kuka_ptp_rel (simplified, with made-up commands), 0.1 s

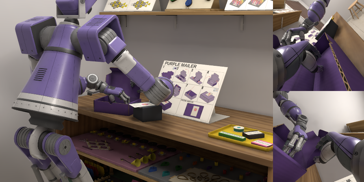R joints 48 39 -38 89 134 -42 -111, 521 -57 127, 48 66 -59, -6 69 72, 32, tips 15 24 125, 24 70 125, 7 72 126, -10 40 66. L joints 37 24 -32 100 67 -49 -63, 463 -8 27, 35 -33 -88, -11 92 -39, 32, tips 14 -24 124, 24 -70 126, 6 -70 125, -10 -40 66. Torso joints 466. Base. Camera -1252 -1174 524, 83 52 -19, 53 -85 0

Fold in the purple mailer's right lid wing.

R: GRIP(32.9)
L: GRIP(49.0)
